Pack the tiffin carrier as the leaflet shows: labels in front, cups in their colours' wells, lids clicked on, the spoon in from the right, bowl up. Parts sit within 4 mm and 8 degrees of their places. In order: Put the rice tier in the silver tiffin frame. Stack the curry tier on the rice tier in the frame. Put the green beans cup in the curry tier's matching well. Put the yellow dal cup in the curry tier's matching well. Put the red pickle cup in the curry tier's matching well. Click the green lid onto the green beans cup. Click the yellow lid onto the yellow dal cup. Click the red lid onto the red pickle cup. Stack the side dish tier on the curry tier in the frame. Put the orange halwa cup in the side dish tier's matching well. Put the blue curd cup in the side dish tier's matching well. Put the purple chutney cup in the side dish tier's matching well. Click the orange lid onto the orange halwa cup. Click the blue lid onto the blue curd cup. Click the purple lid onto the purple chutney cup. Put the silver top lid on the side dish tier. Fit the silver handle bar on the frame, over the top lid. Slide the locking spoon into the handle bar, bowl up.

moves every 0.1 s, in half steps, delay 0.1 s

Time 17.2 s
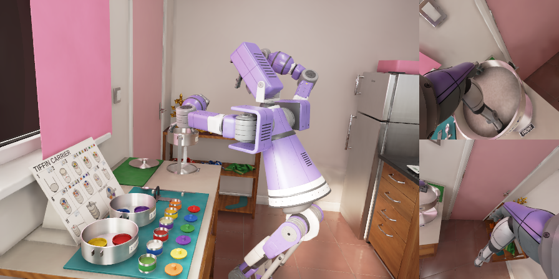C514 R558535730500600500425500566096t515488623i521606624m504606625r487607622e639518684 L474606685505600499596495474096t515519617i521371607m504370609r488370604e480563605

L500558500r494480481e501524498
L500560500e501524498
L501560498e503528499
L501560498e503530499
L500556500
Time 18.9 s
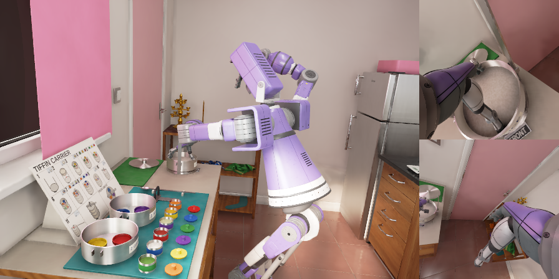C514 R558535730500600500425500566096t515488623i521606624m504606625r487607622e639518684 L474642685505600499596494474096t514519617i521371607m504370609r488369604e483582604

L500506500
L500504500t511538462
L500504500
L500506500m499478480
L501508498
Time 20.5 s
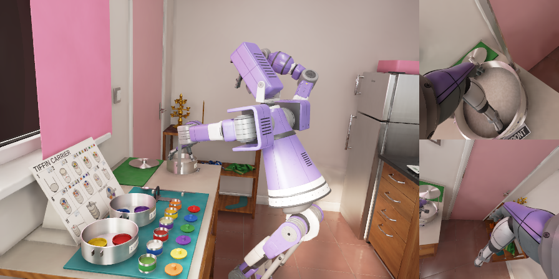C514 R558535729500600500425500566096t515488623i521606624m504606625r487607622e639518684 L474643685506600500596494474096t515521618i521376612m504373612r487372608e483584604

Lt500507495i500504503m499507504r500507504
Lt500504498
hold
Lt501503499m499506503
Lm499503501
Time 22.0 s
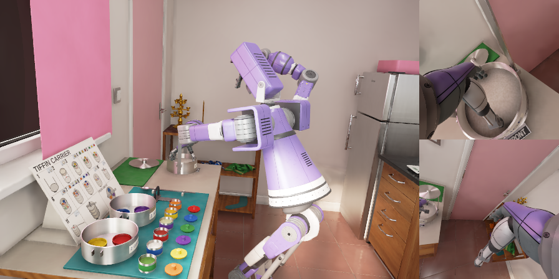C514 R559535729500600500425500566096t515488623i521606624m504606625r487607622e639518684 L474642685505600500597496475096t515515620i521387619m504384618r487381613e483583604

hold
Lt502504498m499497500
L500498500500500500500
L500484500t503504498
L500462500t502505498m500501500
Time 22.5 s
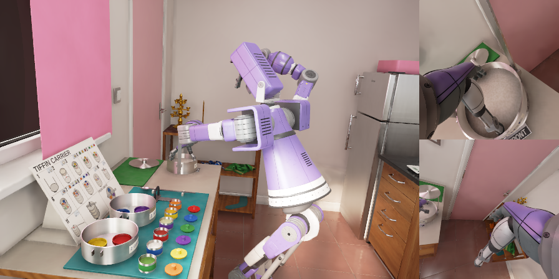C514 R558535729500600500425500566096t515488623i521606624m504606625r487607622e639518684 L474642685504600500597496475096t514522617i521382616m504379617r487381613e483583604

L501434496500502500500m500502500
L499416491500504500500t501505497
L495410479500508500500t500500499e473452476
L489410464500512500500t499498500e465450460
L483414452498516499500t499498501e462456446
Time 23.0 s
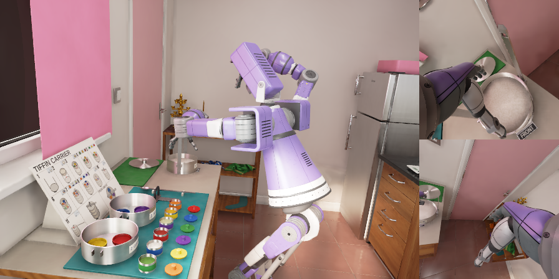C514 R559535730500600500425500566096t515488623i521606624m504606625r487607622e639518684 L473622681504600500596496471096t516526615i521382616m504381617r487381613e478575601

L477420443498516499500e462462438
L470434434498516499500e464470428
L462446427500518500500e465476418
L452470426500516500500e470488411
L440490422498514499500e475498407
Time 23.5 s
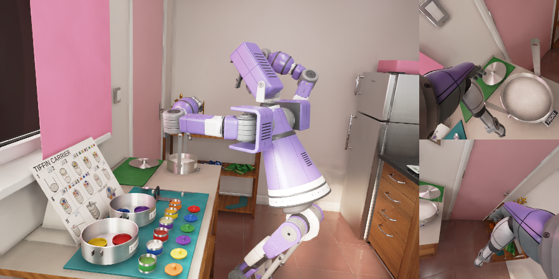C514 R559535730500600500425500566096t515488623i521606624m504606625r487607622e639518684 L465604664503600500590497456096t515525616i521382616m504381617r487381613e468565583

L435512424498510499500e482508411
L433528430500506500500e489514418
L433540438
L431548444500498500500
L436554454500496500500
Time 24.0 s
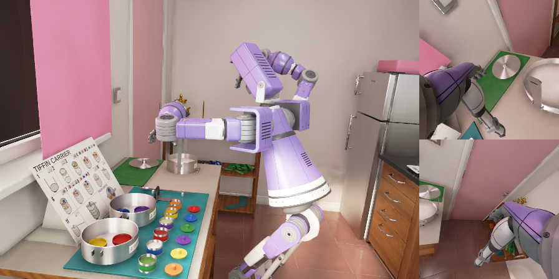C514 R559535729500600500425500566096t515488623i521606624m504606625r487607622e639518685 L447610645503600499587497450096t515525616i521382616m503381617r487381613e464568559

L439560457500494500500
L456556470
L474544484
L489528494
L497510497499498502500
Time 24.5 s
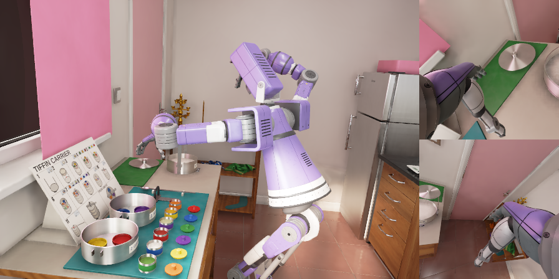C514 R558535729500600500425500566096t515488623i521606624m504606625r487607622e639518684 L435623637504600499588496453096t515525616i521382616m503381617r487381613e465574550

hold
hold
L501500503
B500500505
B500500516
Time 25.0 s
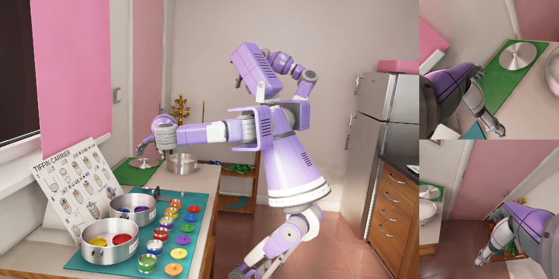C514 R558535729500600500424500566096t515488623i521606624m504606625r487607622e639518684 L435624637503600499588497453096t515525616i521382616m503381617r487381613e465574550

B499500530
B499500543
B499500553
B499500563
B498499569
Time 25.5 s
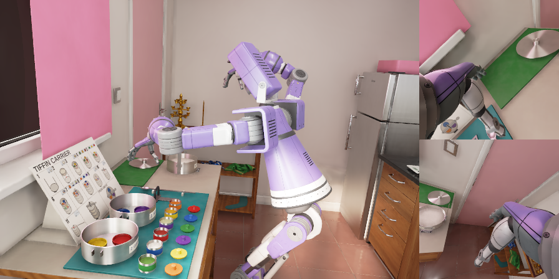C514 R537535724500600500416500554096t515488623i521606624m504606625r487607622e626518690 L429624614503600499594497467096t515525616i521382616m503381617r487381613e470574535

B498499572
B498500574
B498500573
B499500569
B499499564
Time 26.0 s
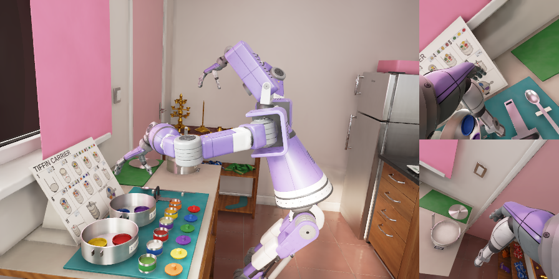C514 R502535705500600500404500528096t515488623i521606624m504606625r487607622e596518697 L428624569503600500600497494096t515525616i521382616m503381617r487381613e489574506

B499499555
B499500545
B499500532
B499500519
hold
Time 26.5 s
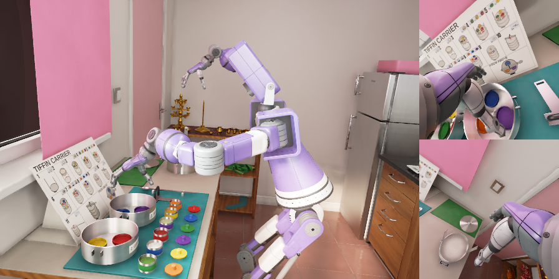C514 R482535688500600500401500511096t515488623i521606624m504606625r487607622e575518696 L433624542503600501599497512096t515525616i521382616m503381617r487381613e506574488

hold
L500500500
hold
hold
L500490481500502500500
L498480457
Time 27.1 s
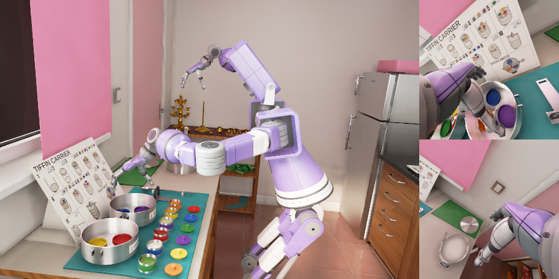C514 R482535688500600500401500511096t515488623i521606624m504606625r487607622e573518696 L434624542503600501599497512096t515525616i521382616m503381617r487381613e507574487

L496480427500504500500
L496486408500506500500
L495490394500506500500
L493492392500508500500
L491496391499510502500e542486466
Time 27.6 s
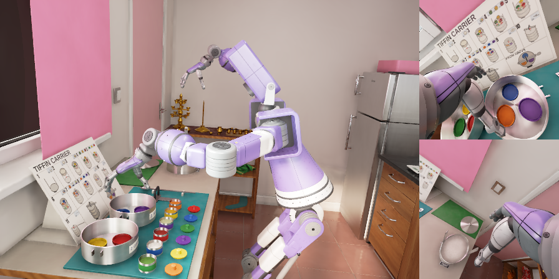C514 R482535688500600500401500511096t515488623i521606624m504606625r487607622e573518696 L433620521503600500600497508096t515525616i521382616m503381617r487381613e517572478

L487498392499514502500
L488506394500514500500
L495520394500514500500
L497532399499514502500
L498540408499512502500
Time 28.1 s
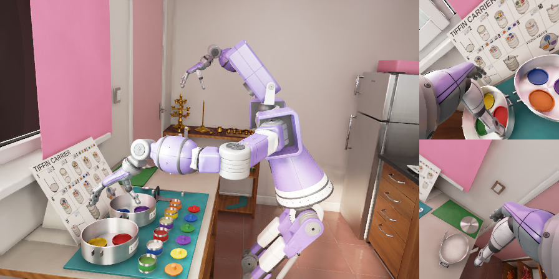C514 R482535688500600500401500511096t515488623i521606624m504606625r487607622e574518696 L430621492503600500600497496096t515525616i521382616m503381617r487381613e525570471

L500546441499508502500
L500544477
L499526496
L500508500
hold
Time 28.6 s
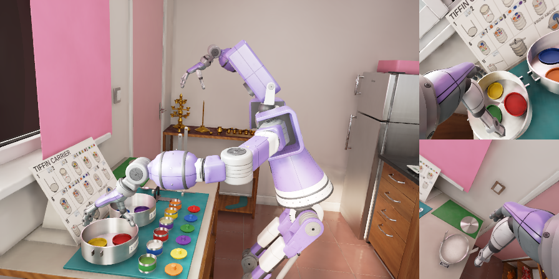C514 R482535688500600500401500511096t515488623i521606624m504606625r487607622e574518696 L430631479501600500599499489096t515525616i521382616m503381617r487381613e527574471

hold
hold
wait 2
L500516500
L500532500501500498500
L499542502
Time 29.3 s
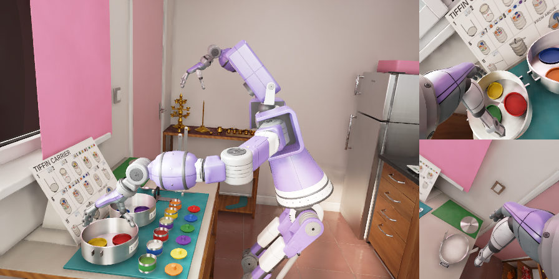C514 R482535688500600500401500511096t515488623i521606624m504606625r487607622e574518696 L430633479501600500599499489096t515525616i521382616m503381617r487381613e527574471

L497542501e494508506
L500536500
L500528500
L500518500m501500500
hold
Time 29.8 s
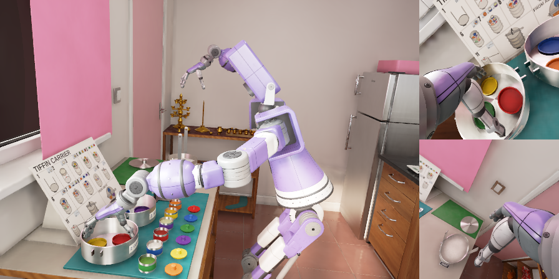C514 R482535688500600500401500511096t515488623i521606624m504606625r487607622e573518696 L430643479502600500599498489096t515525616i521382616m504381618r487381613e525577472

L500500500
hold
Lt500503498i500497498m500497498r500497498
L502502501t500509493i500492493m500491493r500491494
L503502499t500511492i500489491m500491493r501491493
L503502499t500509492i500492493m499490492r501492493
L504502499t501512490m499487490
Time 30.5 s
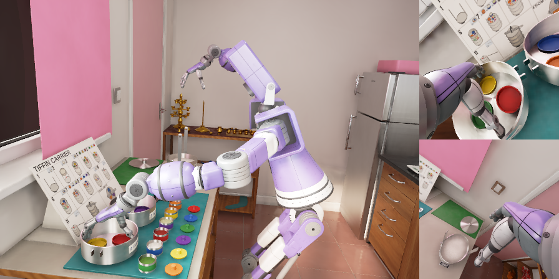C514 R482535688500600500401500511096t515488623i521606624m504606625r487607622e573518696 L430644479502600500599498489096t515525615i521375611m505379615r487376610e525577472

Lt501516487i500495497m499486490r500492494
L504502499t501519485i500496497m498485490r500492494
Lt502522482i500496497m498484490r500492494
L504504499t503524479i500496496m498484489r499492494
Lt503527477m498483488r499491494
L503500499t504529475i501496497m497482488r499491494
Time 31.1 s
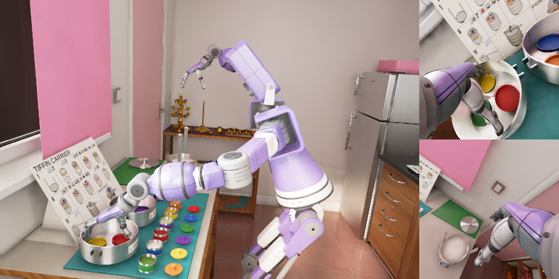C514 R482535688500600500401500511096t515488623i521606624m504606625r487607622e573518696 L431644479502600500599498489096t513522615i521372608m505376611r488372606e526577472

L501486498t504531473i501495497m497481488r499491493
L500466500t505533470m497480487r499490493
L502440507t505534467m497480486
L504426518t506535466m496479486r499489492
L507422541500496500500t507535465i501495496m496478485
